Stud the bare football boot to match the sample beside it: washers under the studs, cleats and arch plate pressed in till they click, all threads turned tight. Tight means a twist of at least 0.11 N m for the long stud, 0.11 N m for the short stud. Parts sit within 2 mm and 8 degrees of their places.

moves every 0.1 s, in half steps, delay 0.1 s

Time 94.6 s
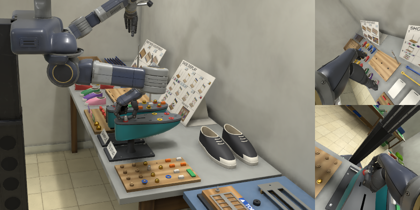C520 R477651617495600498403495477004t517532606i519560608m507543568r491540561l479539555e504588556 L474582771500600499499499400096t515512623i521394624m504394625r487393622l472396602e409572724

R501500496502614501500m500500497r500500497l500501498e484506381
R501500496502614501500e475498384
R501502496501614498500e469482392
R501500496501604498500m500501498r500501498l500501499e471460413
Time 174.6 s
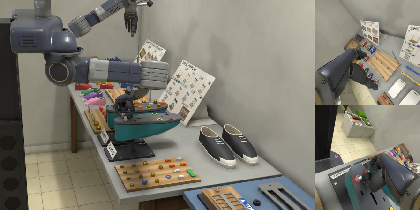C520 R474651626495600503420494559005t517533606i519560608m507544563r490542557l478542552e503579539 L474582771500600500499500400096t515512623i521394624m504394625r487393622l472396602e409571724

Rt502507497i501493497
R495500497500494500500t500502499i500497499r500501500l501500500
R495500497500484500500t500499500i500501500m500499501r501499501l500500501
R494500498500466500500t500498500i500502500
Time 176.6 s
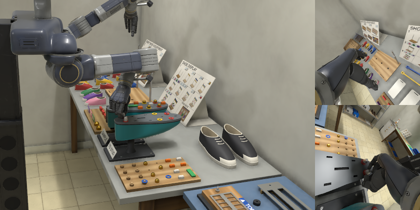C520 R473651625498600495474495404010t517529606i518565607m506544574r490540565l479539559e495578586 L474582771500600499499499400096t515512623i521394624m504394625r487393622l472396602e409571724

Rt500505500
R498500496500502500500i500495500
R498500496500504500500t500498500i500495500
R498500496500508500500t501504497i501495497m500500499r500501499
R500500497500512500500t501512493i502489493m500500497r500500497l500501498
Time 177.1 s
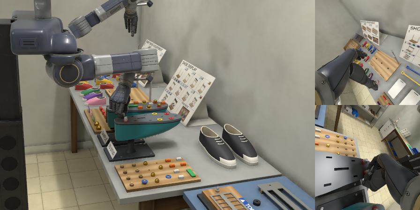C520 R473651625498600495473495404006t517532607i518561608m506544574r490540566l479539559e496579586 L474583771500600499499499400096t515512623i521394624m504394625r487393622l472396602e409571724

R498500499500520500500t502518490i503485490l501500497
R498500499500538500500t502517491m500500497r500500497l501500497
R498500499500554500500t503519491i503484491m500500497r500500497l501501497e513510472
R500500497501558498500t502517492i501485492m500500497r500500497l500500498
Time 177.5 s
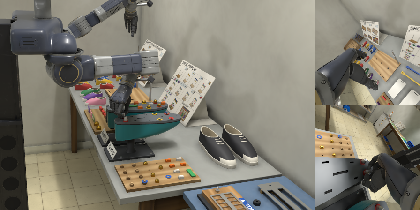C520 R473651626497600495456494410005t517532606i520560607m506544571r490540563l479539557e497580584 L474583771500600499499499400096t515512623i521394624m504394625r487393622l472396602e409571724

R500500497501556498500t503518490i501483490m500500497r500500497l500500498
R498502499500554500500t504518490m500500497r500500497l500500498e514508463
R498502499500554500500m500500497l500501498
R500502497500552500500m500500497r500501498l500501498
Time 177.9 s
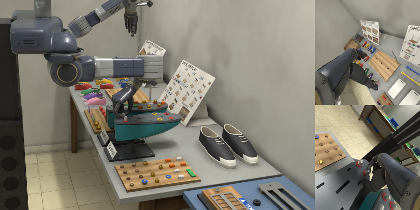C520 R473651626496600496423495436004t516533606i519560608m506544567r491540559l479539554e500582576 L474583771500600499499499400096t515512623i521394624m504394625r487393622l472396602e409571724

R500502497502552501500e513506455
R500502497502554501500m500501498l500501499
R500502497500554500500m500501498r499501499l500501499
R498502499500552500500e507500449
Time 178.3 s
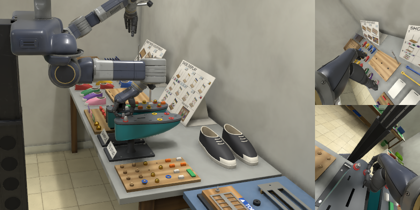C520 R473651626495600498404495471004t515533606i520560608m506544564r491541557l479541552e503583565 L474583771500600499499499400096t515512623i521394624m504394625r487393622l472396602e409571724

R498502499500552500500
R498502499501554498500t507518490r500501499
R498502499503554500500e501498440
R498502496502554501500
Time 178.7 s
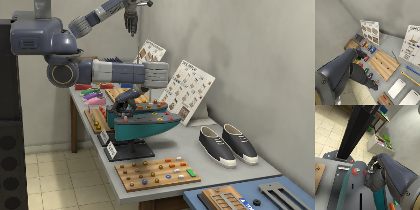C520 R474651626495600500401495510004t514533606i520560608m506545563r490542557l478541551e504583553 L474582771500600499499499400096t515512623i521394624m504394625r487393622l472396602e409571724

R498502496500554500500
R498502496500552500500t509518489r500501500e496490450
R497502493500546500500
R496502492500528500500
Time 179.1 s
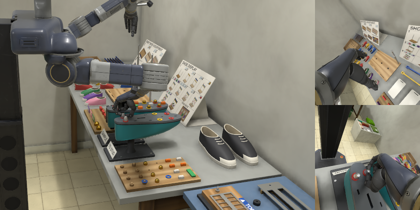C520 R474651627495600502413495548004t513533606i520559608m506545563r490542556l478541551e503581542 L474583771500600499499499400096t515512623i521394624m504394625r487393622l472396602e409571724

hold
R495502494
hold
Rt508514493i501487493
Rt503505498i500495498
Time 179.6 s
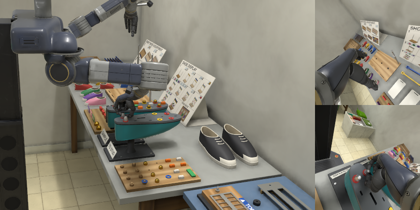C520 R474651627495600503419495559004t513533606i520559608m506545563r490543556l478541551e503580539 L474583771500600499499499400096t515512623i521394624m504394625r487393622l472396602e409571724

Rt500499500i500501500
Rt500497501i500502500
Rt500496500i500504500
R498502496501500498500t500495500i500505500
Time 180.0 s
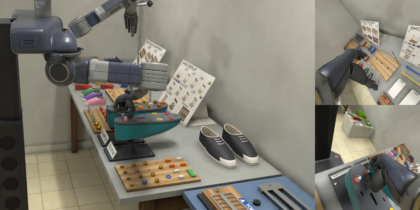C520 R474651626495600503419495559006t512532607i520561608m506545563r490543556l478541551e503580539 L474582771500600499499499400096t515512623i521394624m504394625r487393622l472396602e409571724

Rt503494501i499506500m500499505r500499502l500500503
Rt504497500i498504500m500499506r500498506l500499503
Rm500500506r500499504l501498506
Rt503501499m500500506
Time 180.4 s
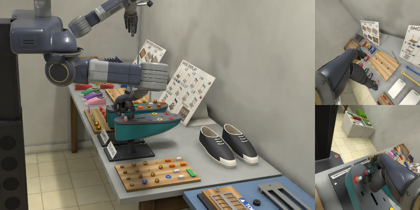C520 R474652626496600503419495559014t515526607i518567608m506544568r490541560l478541554e503580538 L474582771500600499499499400096t515512623i521394624m504394625r487393622l472396602e409571724

R498498496i499500500m500500505r500500502l500500503
Rm500500504l500500502
R500496497m500500502r500500502l500500502
R498482499r500500502e500488500
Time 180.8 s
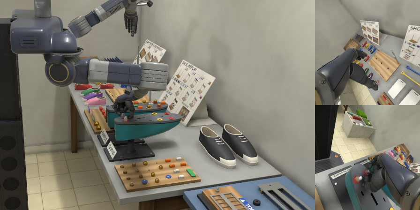C520 R474652626496600503419495559014t517527607i517567608m506544573r490541563l478540558e503580538 L474582771500600499499499400096t515512623i521394624m504394625r487393622l472396602e409571724

R500468497m500500501r500500502e499478502
R503458490500498500500e497478490
R510454480r500500502e494478481
R528468454500496500500r500499501e490490456
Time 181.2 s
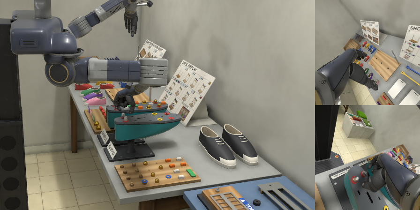C520 R474644625496600503419495558013t517527606i517567608m506544574r490541565l479539559e502576537 L474583771500600499499499400096t515512623i521394624m504394625r487393622l472396602e409571724

R545486427500494500500r500499501e484502440
R554494414500494500500e479502433
R556494412500494500500e477504437
R556496415500494500500e477502447
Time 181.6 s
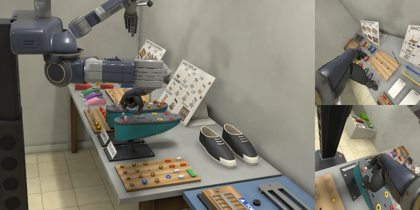C520 R484641610496600503417495555013t517527606i517567608m506544574r490540566l479539559e499575525 L474583771500600499499499400096t515512623i521394624m504394625r487393622l472396602e409571724

R555506419499494502500e478504452
R549534432497494500500e487520471
R542562451498494499500e499536494
R529584477498492499500e508548513 Le506500499
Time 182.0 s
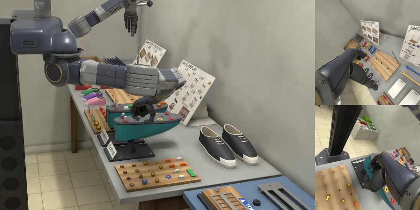C520 R496646594495600503414494552013t517527606i517567608m506544574r490540566l479539559e494577514 L474582771500600499499499400096t515512623i521394624m504394625r487393622l472396602e409571724

R518596496500494500500e515552528
R511600505500494500500e512558531
R510598507498494499500e510560534
R507594505e507556535
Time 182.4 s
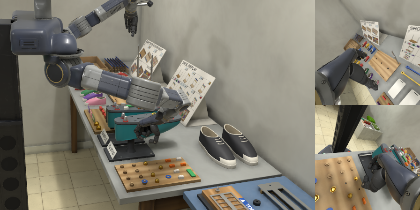C520 R500666594494600503412494547013t517527606i517567608m506544574r490540566l479539559e496588518 L474582771500600499499499400096t515512623i521394624m504394625r487393622l472396602e409571724

R505586503501496498500e506550533
R503562502501498498500
R500540500
R498520499
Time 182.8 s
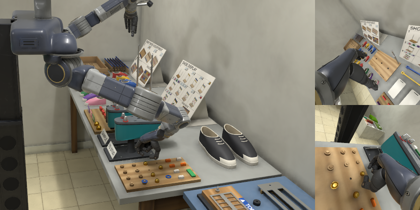C520 R502683595495600502411494546013t517527606i517567608m506544574r490540566l479539559e497599525 L474583771500600499499499400096t515512623i521394624m504394625r487393622l472396602e409571724

hold
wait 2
R500498497
hold
hold
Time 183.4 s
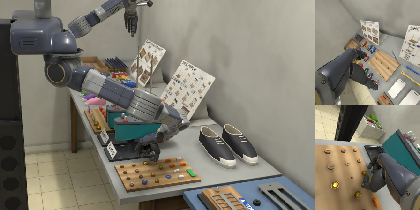C520 R502685594495600502411495546013t517527606i517567608m506544574r490540566l479539559e497600525 L474582771500600499499499400096t515512623i521394624m504394625r487393622l472396602e409571724

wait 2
R496508499
R492518501
R492520501
R496516499
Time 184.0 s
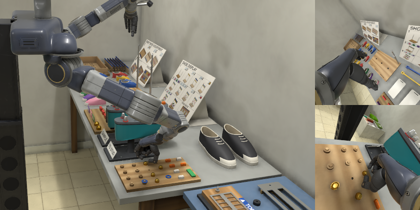C520 R501687595495600502411495546013t517527606i517567608m506544574r490540566l479539559e496602525 L474582771500600499499499400096t515512623i521394624m504394625r487393622l472396602e409571724

R498516499
R498514499
R498508499
Re502496504
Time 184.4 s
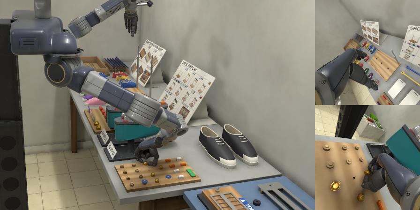C520 R501690595495600502411495546013t517527606i517567608m506544574r490540566l479539559e496604527 L474582771500600499499499400096t515512623i521394624m504394625r487393622l472396602e409571724

hold
hold
Rt500504500i500496500
Rt501505500i501495500
Ri501495500
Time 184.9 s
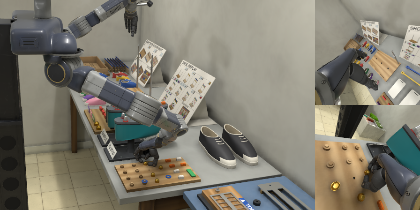C520 R501690595495600502411495546013t517528606i517566608m506544574r490540566l479539559e496604527 L474582771500600499499499400096t515512623i521394624m504394625r487393622l472396602e409571724

Rt500503500i500495500
Ri501495500
Rt500498499i500498499
Rt501502498i501496497m500500498r500500498l500500499
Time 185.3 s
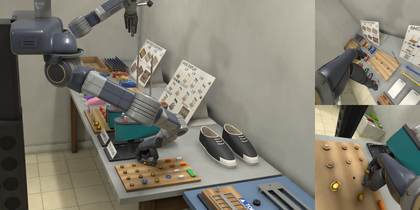C520 R501690595495600502411495546006t517532607i518561609m506544574r490540566l479539559e496604527 L474582771500600499499499400096t515512623i521394624m504394625r487393622l472396602e409571724

Rt501506496i501493495m500500497r500500497l501500497
Rt501508496m500500497
Rt500509497i501491497m500500497r500500497
Rm500500497r500500497l500500498
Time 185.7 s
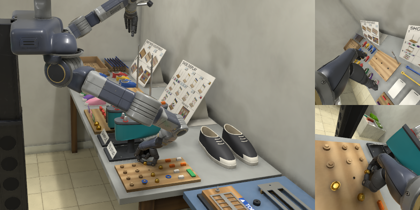C520 R501690595495600502411495546005t518532605i518560607m506544572r490540563l479539557e496604527 L474582771500600499499499400096t515512623i521394624m504394625r487393622l472396602e409571724

Ri502491496m500500497l500500498
Rm500500497r500500497l500500498
R500498497i502491495m500500497l500501498
R500486497m500500497r500501497l500501498
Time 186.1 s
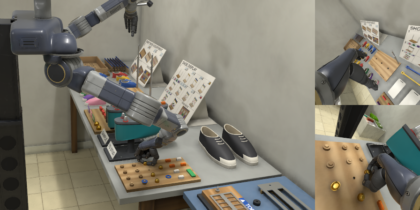C520 R501690595495600502411495546005t518532606i519560608m506544568r490540560l479540555e496604527 L474582771500600499499499400096t515512623i521394624m504394625r487393622l472396602e409571724

R501474498
R502462501500504500500m500500497l500501498
R505450503500508500500m500501498r499501499e504470491
R515428506500512500500e505458486
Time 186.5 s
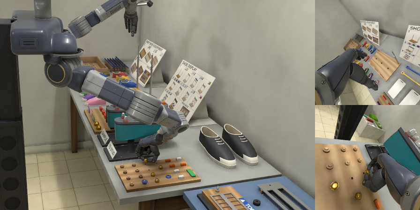C520 R501686595495600502412495547005t518532606i519560608m506544565r491541558l479541552e496601525 L474582771500600499499499400096t515512623i521394624m504394625r487393622l472396602e409571724

R522410511500518500500e503452482
R523398512500520500500m500501499r500501499e503446485
R523394512500522500500e500446486
R525394513500522500500e498446486
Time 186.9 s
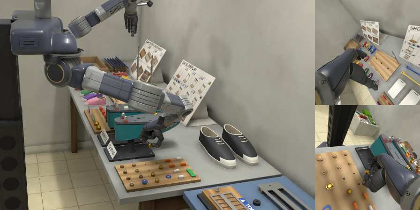C520 R506667598496600503418495557005t518532606i519560608m506545563r490542557l478541551e497590521 L474582771500600499499499400096t515512623i521394624m504394625r487393622l472396602e409571724

R525398520500524500500e502448497
R526412543502524501500e507456517
R530432568502526501500e517470542
R526462590499526502500e523488563
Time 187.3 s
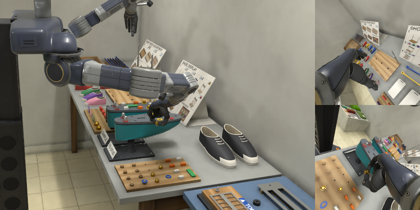C520 R511646603497600504429495571005t518532606i519560608m506546562r490542556l478541551e497579521 L474582771500600500499500400096t515512623i521394624m504394625r487393622l472396602e409571724

R524484603500524500500e526496580
R522498607500522500500e521500584
R522500604501522498500e517502586
R520502600501522498500
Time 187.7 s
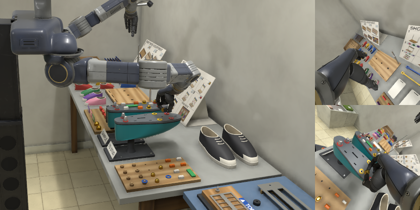C520 R517640625496600503443495582005t518532606i519560608m506546562r490542556l478541551e502577536 L474583771499600499499499400096t515512623i521394624m504394625r487393622l472396602e409571724

R518508589501520498500
R511520557501512498500
R505530523
R502520504501502498500
